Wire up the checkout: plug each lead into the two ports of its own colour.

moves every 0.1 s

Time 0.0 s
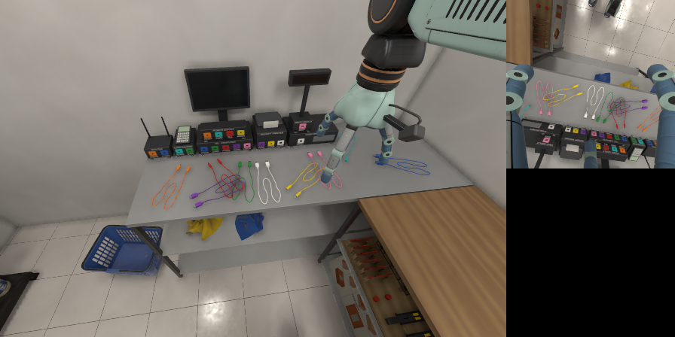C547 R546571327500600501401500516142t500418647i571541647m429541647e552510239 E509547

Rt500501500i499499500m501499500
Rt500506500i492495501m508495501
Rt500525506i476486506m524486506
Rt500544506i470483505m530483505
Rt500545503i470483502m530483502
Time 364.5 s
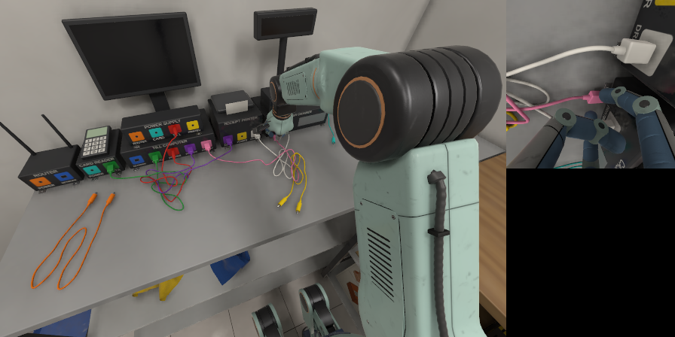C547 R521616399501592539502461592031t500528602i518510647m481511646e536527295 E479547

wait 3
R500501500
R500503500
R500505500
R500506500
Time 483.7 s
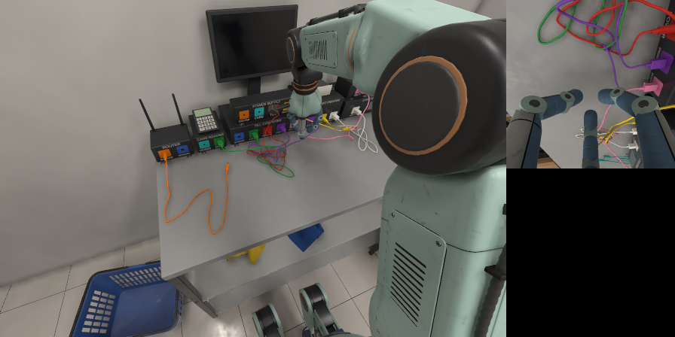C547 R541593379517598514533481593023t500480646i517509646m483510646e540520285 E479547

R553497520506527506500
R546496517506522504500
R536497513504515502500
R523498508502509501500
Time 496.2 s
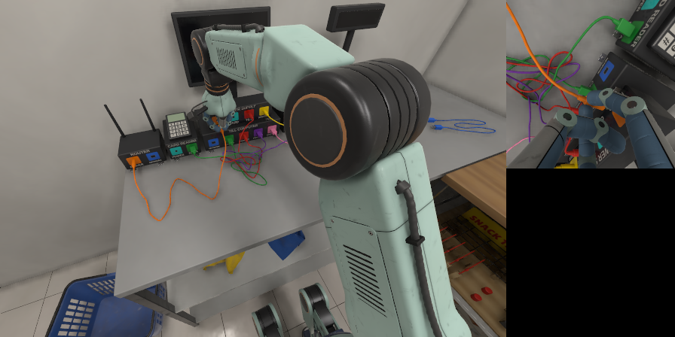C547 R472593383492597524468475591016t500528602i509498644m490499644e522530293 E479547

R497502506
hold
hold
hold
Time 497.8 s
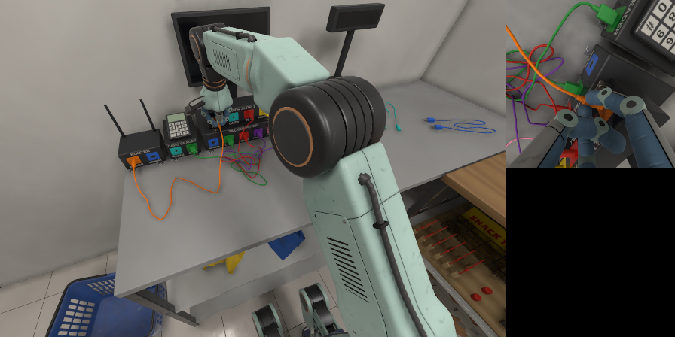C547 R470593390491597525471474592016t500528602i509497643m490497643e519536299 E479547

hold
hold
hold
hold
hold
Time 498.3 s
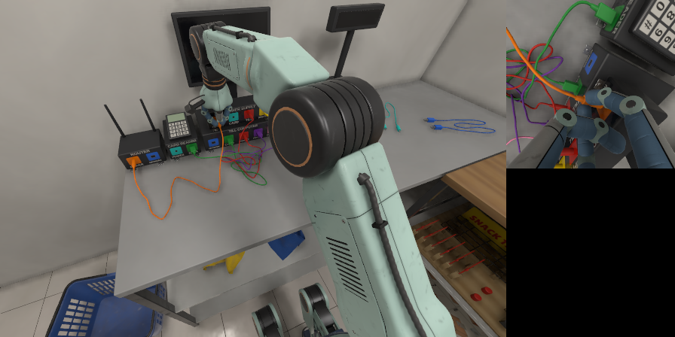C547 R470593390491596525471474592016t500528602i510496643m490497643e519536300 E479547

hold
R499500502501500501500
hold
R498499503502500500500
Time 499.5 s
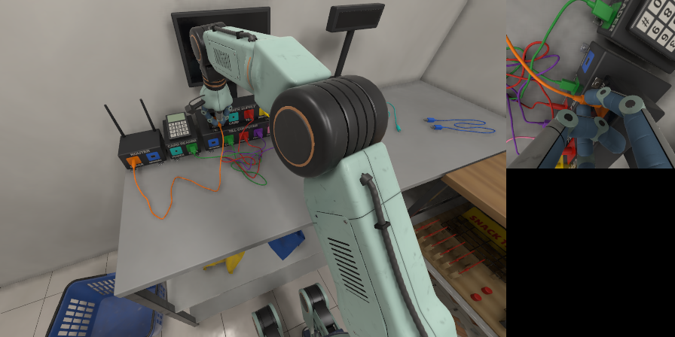C547 R469593391490596527471471591017t500528603i510495643m490496643e519536299 E479547

R497500502
R498501502501500501500
R500501503
R501500503502500501500
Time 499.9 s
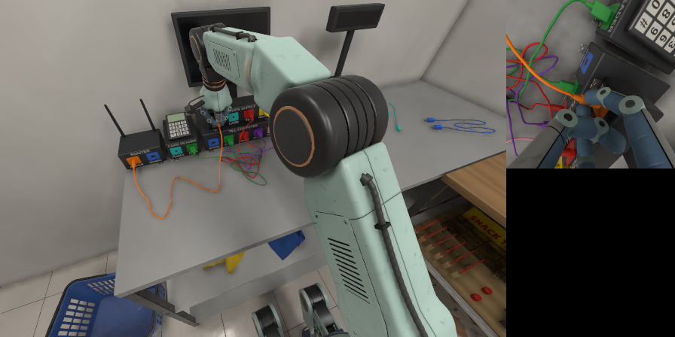C547 R469593391490596528472471591017t500528602i509495643m490495643e519536299 E479547

R501500502
R500499501504500501500
R500500500506500502500
R500499499506500502500
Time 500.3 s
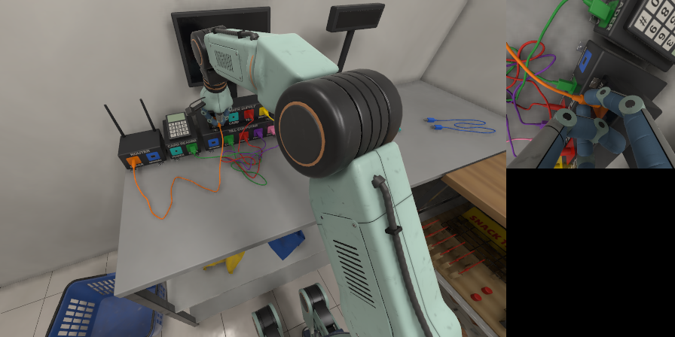C547 R469593391488594532472465590017t500528602i509495643m490495643e521533296 E479547

R501499498505500502500
hold
hold
hold
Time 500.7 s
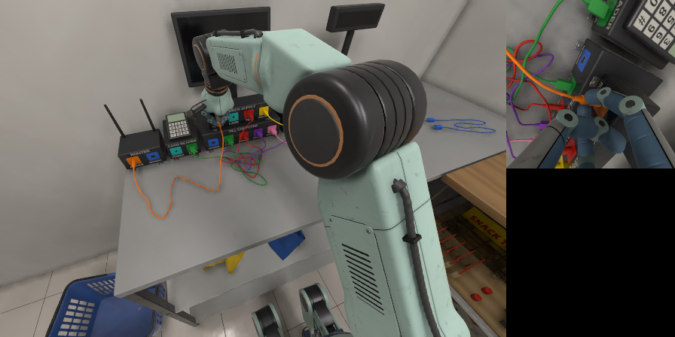C547 R469593391486592536473461588017t500528602i510495643m490496643e522530294 E479547

R500500500501500500500
hold
hold
hold
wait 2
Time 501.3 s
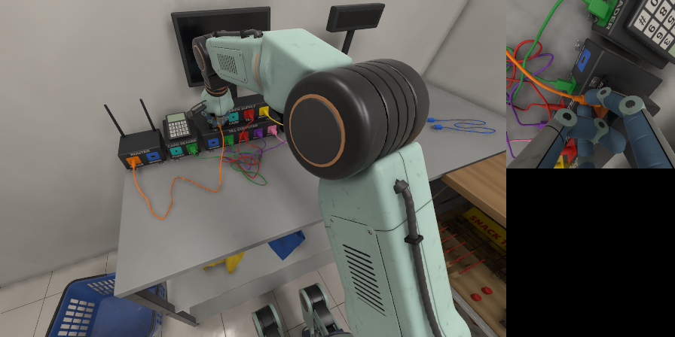C547 R470593391487592537473461588017t500528602i510495643m490496643e522530293 E479547

hold
Ri503504500m497504500
Ri512507499m488507499
hold
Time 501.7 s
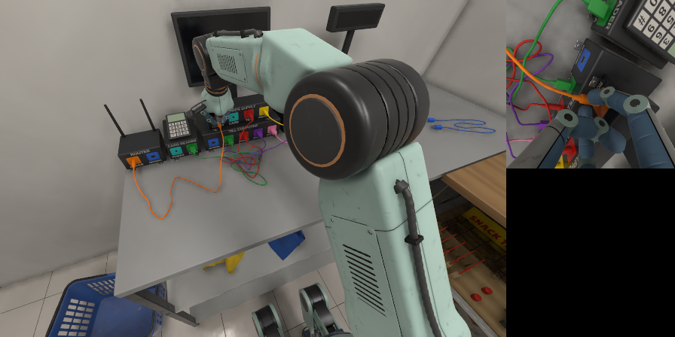C547 R469593391486592537473460588022t500528602i514499642m485500642e522530293 E479547

Ri513508499m487508499
Ri509510503m492509503
Ri503509504m497508504
Ri499506504m501506504
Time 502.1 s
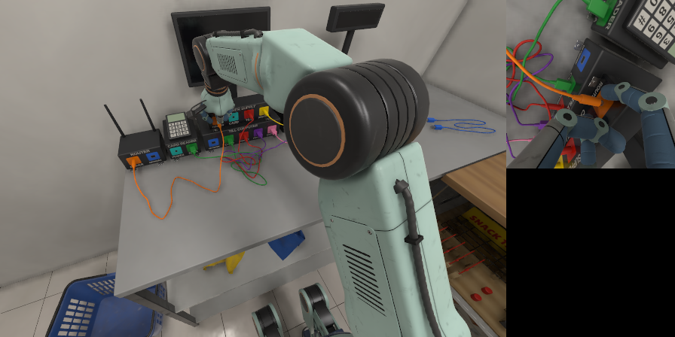C547 R469593391486592537473460588037t500528602i524510645m476510645e522530293 E479547

Ri497503502
hold
Ri498502500
Ri497502500m501500500
Ri496503500
R500499500t500489519i497500500m503499500
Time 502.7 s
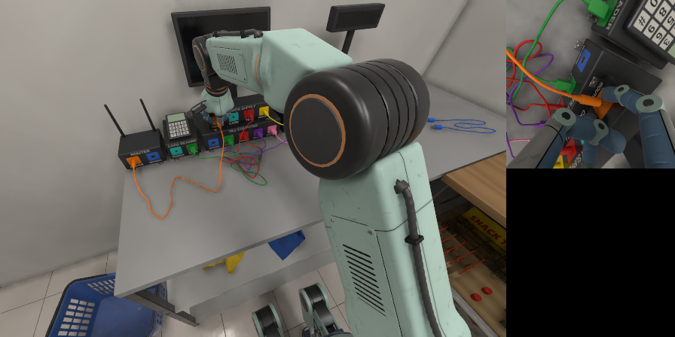C547 R469593390486592537473460588035t500528602i521512646m478512646e523529293 E479547

R501496498500499500500t500455541
R501493497499497498500t500458538
R501492496499490494500t500463524
R501494496500482490500t500483508
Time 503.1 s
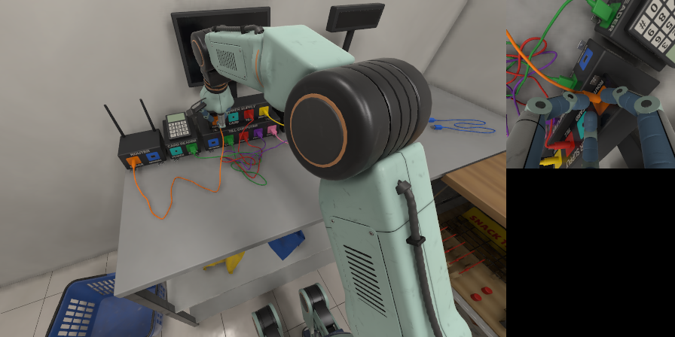C547 R470590389488593536465462586023t500486644i519512646m481511646e522529293 E479547

R501495496501477487500
R501496496502476485500
R500496496503475485500t500499500
R500496495505474485500
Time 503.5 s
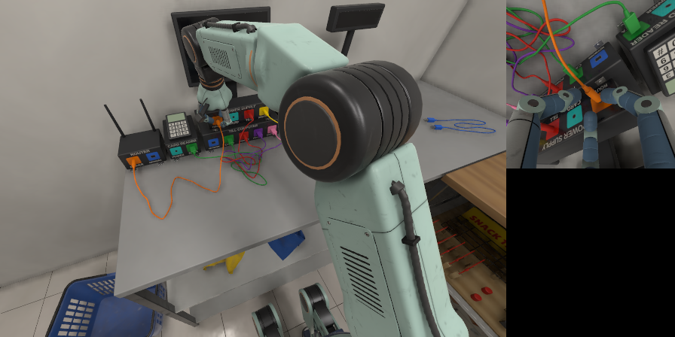C547 R470588387495593535431471566028t500478647i519511646m481511646e521530293 E479547

R501496494507474486500
R501497493508475487500
R501499492509475488500
R501501493511475490500
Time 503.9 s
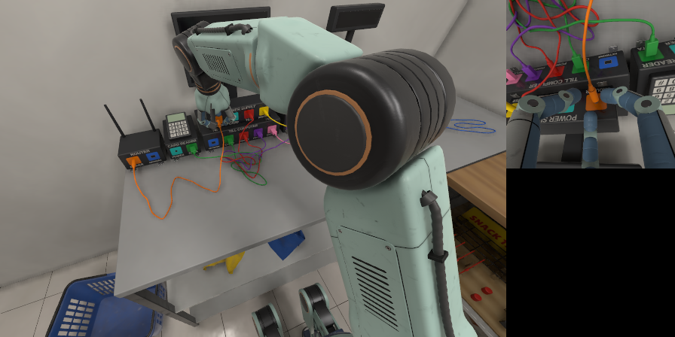C547 R471587385498589545407482531028t500478646i519512646m481511646e523525287 E479547

R500502494512475491500
R500504495512475492500
R499506498513476493500
R500506501513477495500
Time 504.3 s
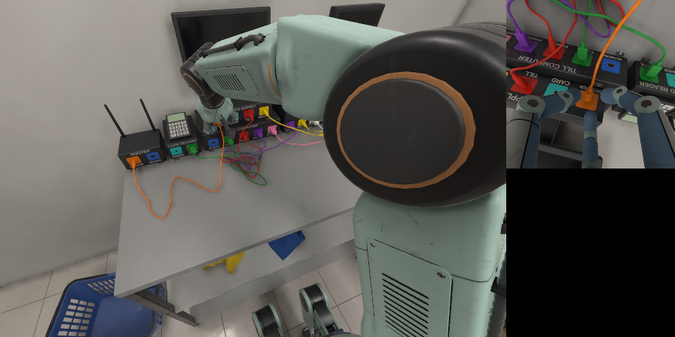C547 R470589384489580559401492492028t500478646i519512646m481511646e528519279 E479547

R500505502511480497500
R500503502509484498500
R500502502507489499500
R500502501504493500500
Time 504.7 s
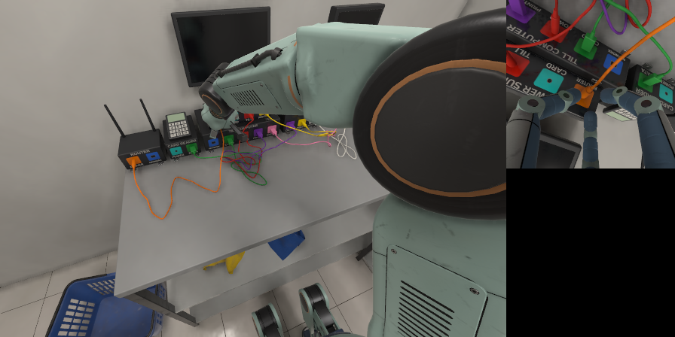C547 R470590385477571566405499467028t500478646i519512646m481511646e532517276 E479547

hold
hold
hold
R499504504
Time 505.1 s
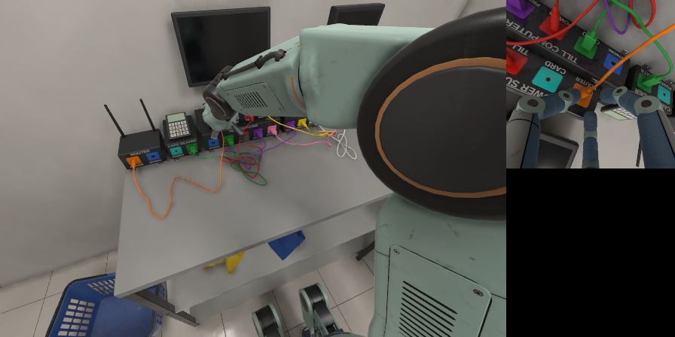C547 R470590385475571566406500465028t500478646i519512646m481511646e532517276 E479547

R498508507501500500500
R497509508
R498507507
R498505505
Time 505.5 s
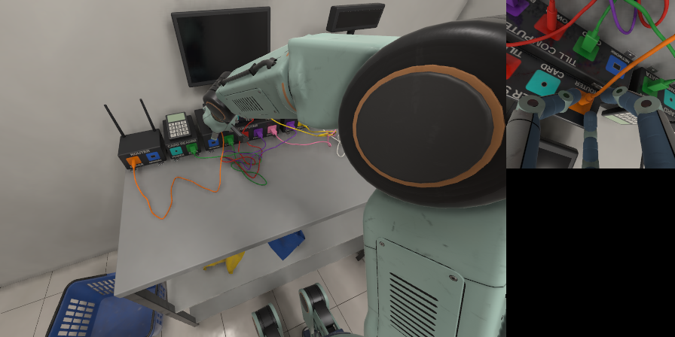C547 R469594388475570567406500465028t500478646i519512646m481511646e530519279 E479547

R499504504
R499502502
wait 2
R500500500
Rt500505500i496497500m504498500
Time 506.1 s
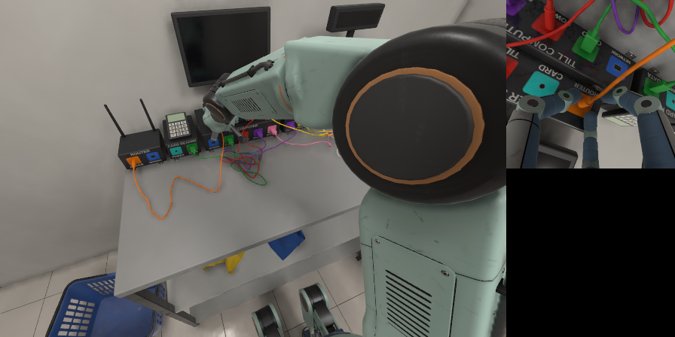C547 R469595389475570567406500465028t500478646i519512646m481511646e530520280 E479547

hold
Rt500505500m504498500
Rt500505500i496498500m504498500
Rt500505500i496498500m504498500
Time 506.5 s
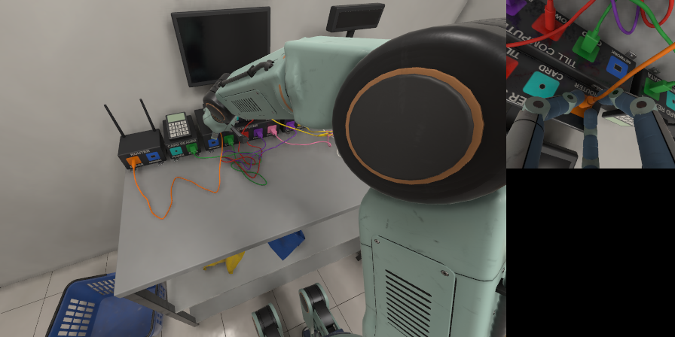C547 R469595389475570567406500465018t500483647i515509646m485509647e530520280 E479547

Rt500499500i496498500m504498500
Ri496497500m504498500
Ri500499500m504497500
Ri501500500m504497500
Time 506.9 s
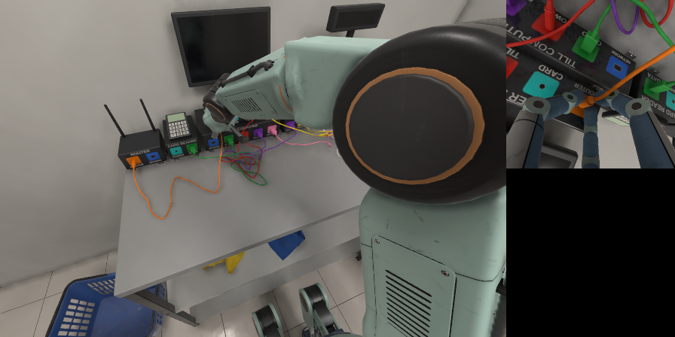C547 R469595389475570567406500465013t500482647i512507647m489506647e530520280 E479547

Rm505497500
Rt500511495i485492492m513493492
Rt500520489i475486483m522487482
Rt500519490i477487485m520488484
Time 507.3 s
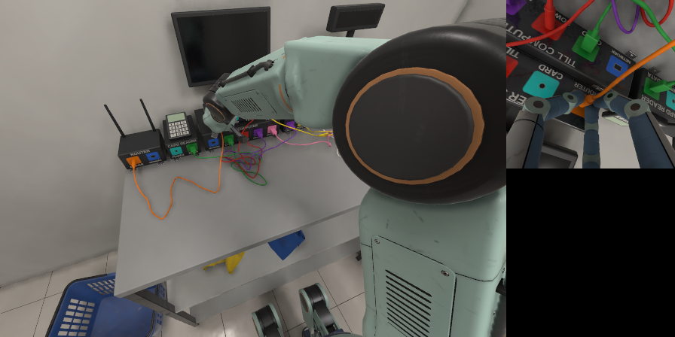C547 R469595389475570567406500465006t500483646i508506645m495505645e530520280 E479547

Rt500521489i480486485m518486484
Rt500521489
Rm517485485
Ri481485485
hold
hold
Rt500521488m516484485
hold
hold
Ri482484485m515483485
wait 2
R500500502
R499499503t500522487
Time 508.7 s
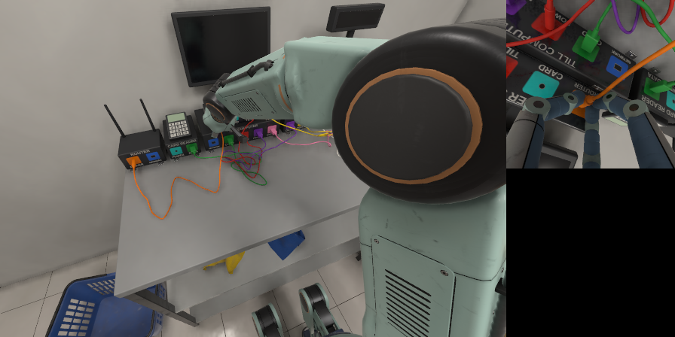C547 R469595389475570567406500465005t500484646i507505645m496505644e530520280 E479547

R498499504t500524486i481484484m515482484
R498499505t500527484i478482481m518480482
R497499505t500529481i475481477m520478478
R496499505i474480476m521478477
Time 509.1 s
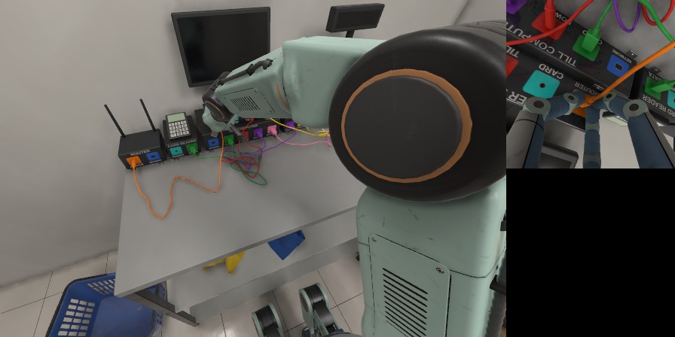C547 R468594390475570566406500465004t500484646i507505645m496505644e529520281 E479547

R497499505
R499498506
R500499506
R500501506m520477478
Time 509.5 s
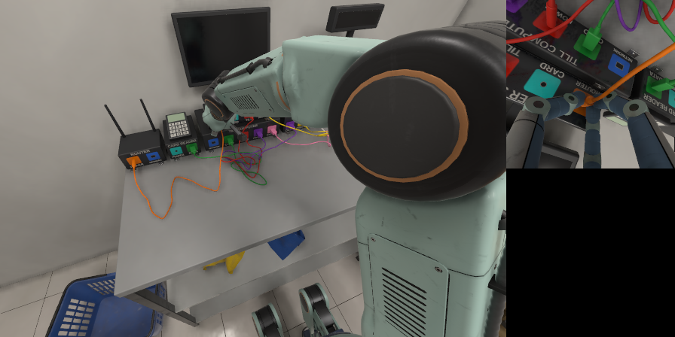C547 R468594390475571566406500465004t500485645i507505645m497505644e529520281 E479547

R498502506
R496502506m519476478
R495501505
R495499505m518476479
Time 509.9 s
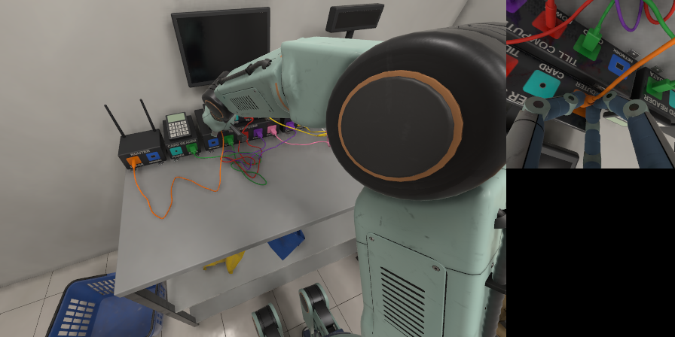C547 R468594391475571566406500465004t500485645i508505645m497505644e529520282 E479547

R496498506i474478474m526482474
R498498507
R499500507t500527483i470482473
R498501507
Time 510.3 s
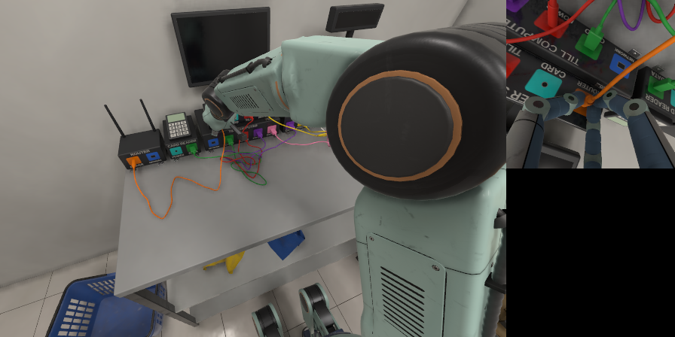C547 R468594391476571566406500465004t500485645i509504645m499506643e529520282 E479547

hold
R496501504
hold
hold
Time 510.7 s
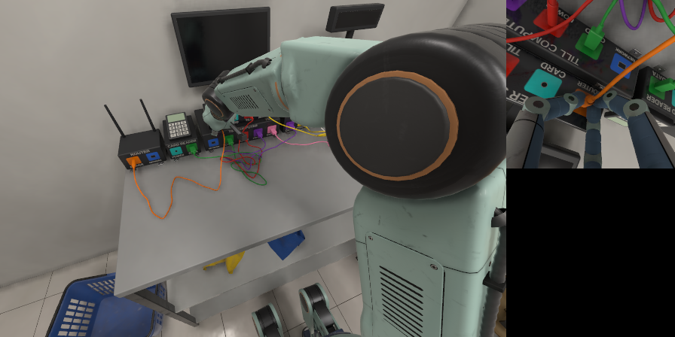C547 R468594391475570567406500465004t500485645i508505645m498506643e529521282 E479547

R495500503t500528482i467481469m526480472
R494500503t500529481i466481467m527480470
R496499504t500530481
R497498505
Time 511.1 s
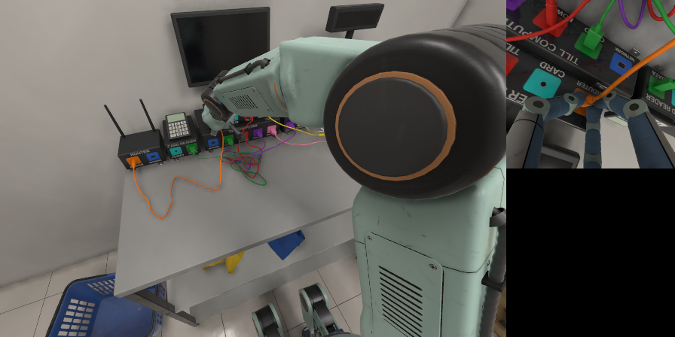C547 R468594391476571567406500466004t500485645i508505645m498506643e528521282 E479547

R498499505
R499501505i466480467m527479469
R498502505
R496503504
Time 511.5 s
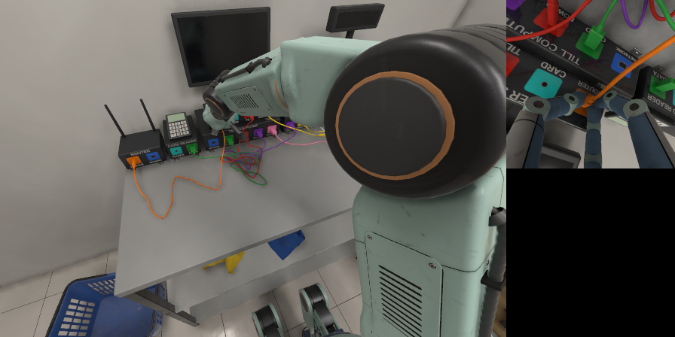C547 R468594392475570567406500465004t500485645i508505645m499506643e528521282 E479547

R495501504m527479470
R494500504
R495500504
R497500504
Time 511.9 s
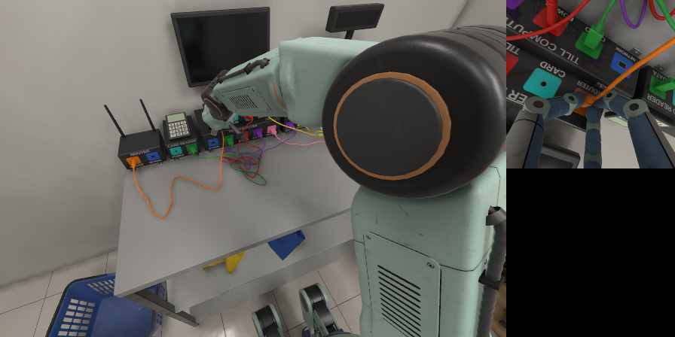C547 R468594392476571567406500466004t500485645i508505645m499505643e528521282 E479547

hold
hold
R497500503t500537472i460477453m534476456
R498500501t500538469i459476449m535475452
R499500500i459476448m535475451
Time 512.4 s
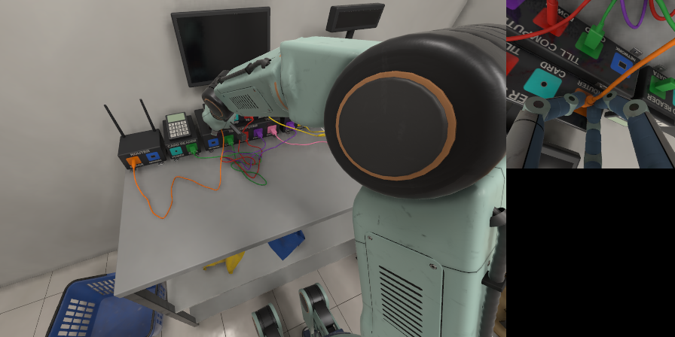C547 R468594391475570567406500465004t500486645i508505645m499506643e529521282 E479547

R499500498t500538469
hold
hold
R500500500500500500500
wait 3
Rt500533476i462477458m532477460
Rt500515492i480488486m516488486
Rt500499500i501500500m499500500
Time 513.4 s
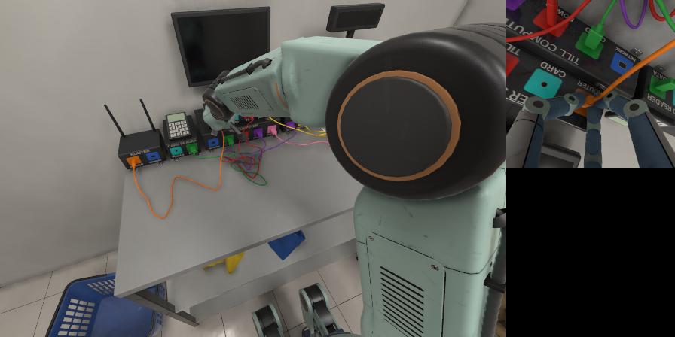C547 R468594391475570567406500466005t500485645i508506645m498506643e529520282 E479547

Rt500497500i503501500m497501500
Rt500497500i504502500m496502500
hold
R500500500m498501500
Ri501500500
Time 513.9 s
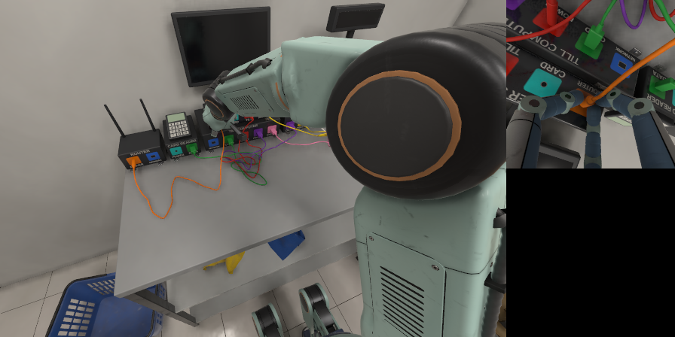C547 R468594391475570567406500465013t500481645i512508645m494508643e529520281 E479547

Rt500500501i504502501m492502502
Ri505502501m491502502
Rt500499501m491502502
R501497495m494501502
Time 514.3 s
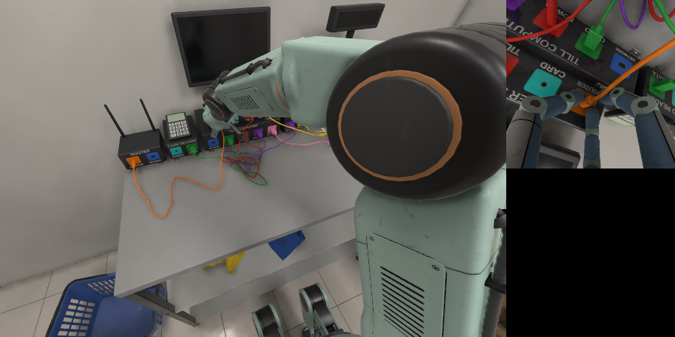C547 R468594391475570567406500465020t500481646i517510646m487510645e529520281 E479547

R503493489499499500500m494501502
R510487481497497499500
R518482475494496498500
R529486469491494498500
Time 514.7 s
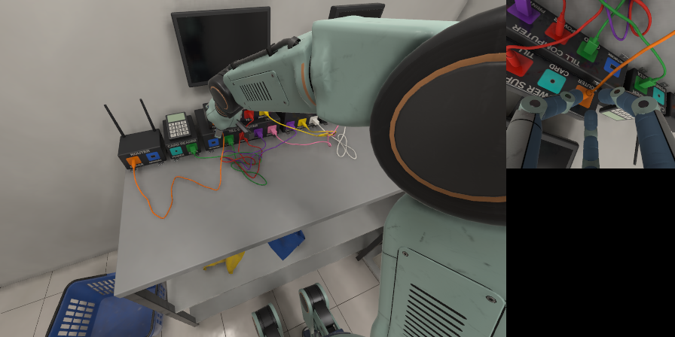C547 R473589383474573563407500462024t500481646i517510646m483510646e534516275 E479547

R538493466489492497500
R546499468487491496500
R551502473486490495500
R554503485487490495500
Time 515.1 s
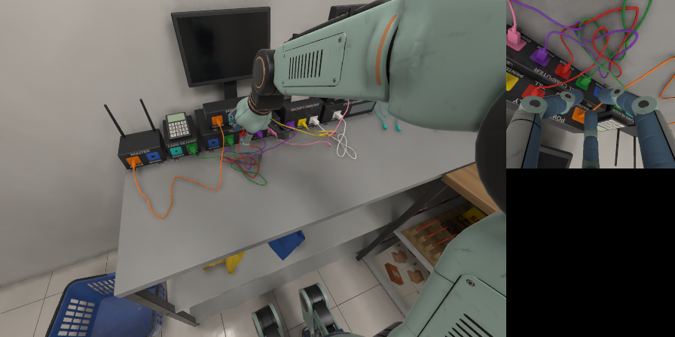C547 R494588368471585543414497449024t500481646i517510646m483510647e541512264 E479547

R556504496487491495500
R557505506487491494500
R558505513487490494500
R557506518488490493500
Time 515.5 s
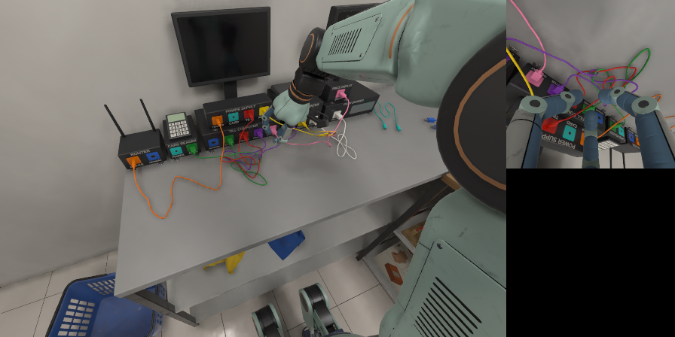C547 R518590371473594523422493438024t500480646i517510646m483510647e542513270 E479547

R556506521488491493500
R555506522489491492500
R555506521489491492500
R554506519490491492500
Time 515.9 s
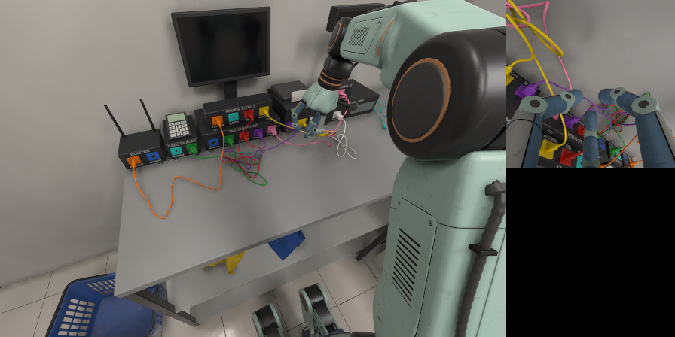C547 R542593379482598504430490429024t500480646i517510646m483510647e545522288 E479547

R552506518490491492500
R546505515492493493500
R537505511494495495500
R527503507497497496500
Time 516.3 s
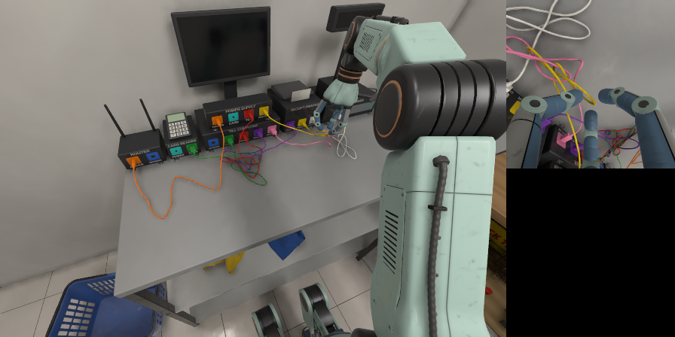C547 R561595384491599491436487424024t500480646i517510646m483510647e552532303 E479547

R517502504499498498500
R507500501
R502500501
hold
hold
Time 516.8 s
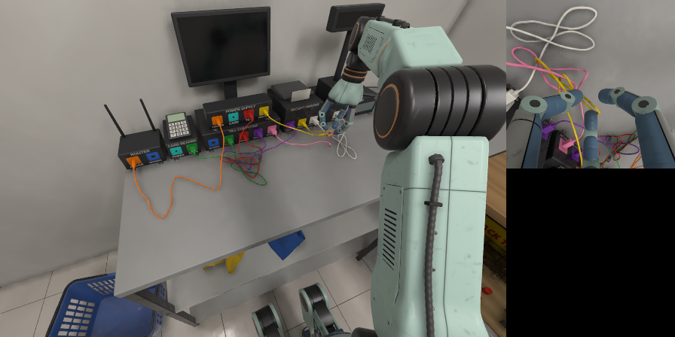C547 R564595385492599491437488423024t500480646i517510646m483510647e554535305 E479547

Rt500504500i504503500m496502500
Rt500525491
Rt500535477
Rt500536467
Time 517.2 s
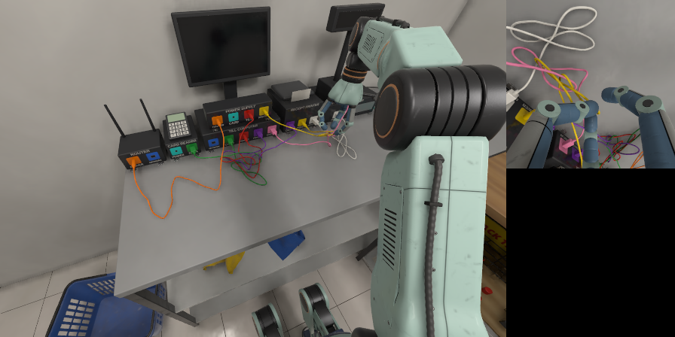C547 R564595385492599491437488423017t500502638i521512646m479512647e554535305 E479547

Rt500527468
Rt500514479
Rt500506487
Rt500501494
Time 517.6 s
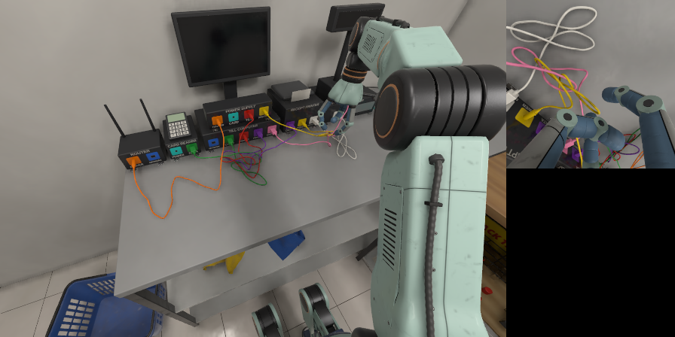C547 R564595385492599491437488423036t500528604i521513647m479512647e554535305 E479547

hold
hold
R500498500
R500492499e501493499
R501484499e502485498
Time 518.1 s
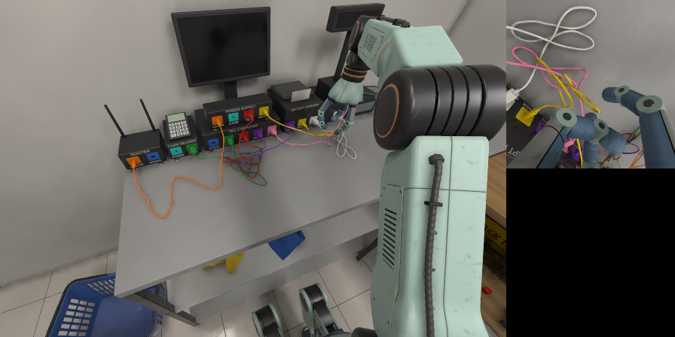C547 R564595385492599491437488423036t500528602i521513647m479512647e554535305 E479547

R501477499e503480498
R500473500e503480499
R499472500e503480499
R500477500e502480500
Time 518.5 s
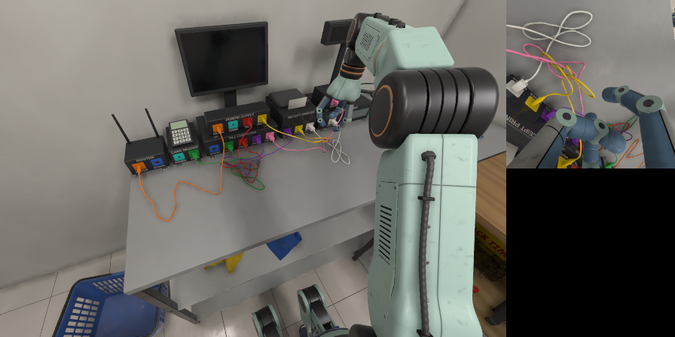C547 R563594388492599491437488423036t500528602i521513647m479512647e554536308 E479547

R500480501e502481500
R500480501e502480500
R500480501e501480500
R500481501e501480500
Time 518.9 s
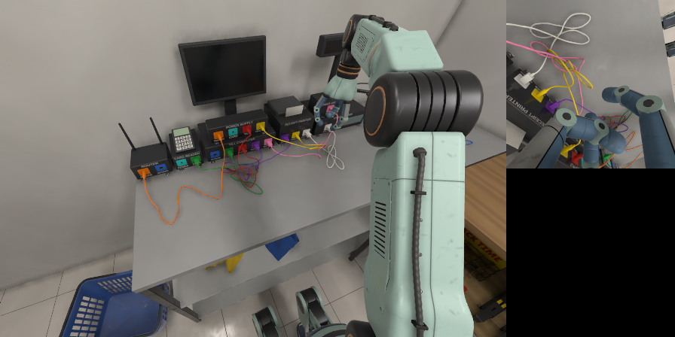C547 R562595391492599491437488423036t500528602i521513647m479512647e554538311 E479547

R499484501e501480500
R500492500e500486500
R500498500
hold
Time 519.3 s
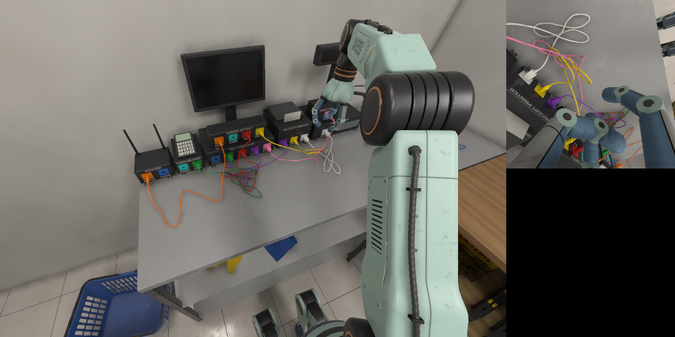C547 R561598393492599491437488423036t500528602i521513647m479512647e554539313 E479547

hold
hold
hold
B500499500
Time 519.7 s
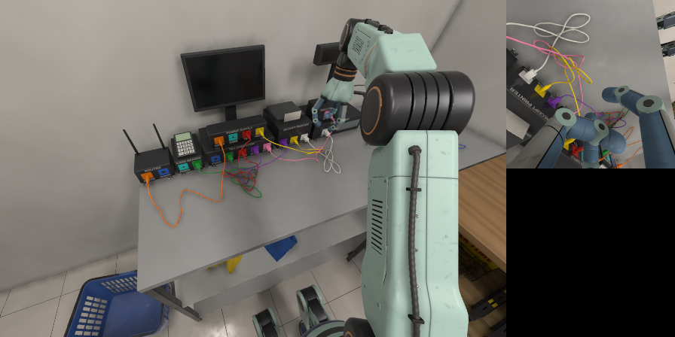C547 R561597393492599491437488423036t500528602i521513647m479512647e554539313 E479547

B500496500
B500491500
B500486500
B500482500
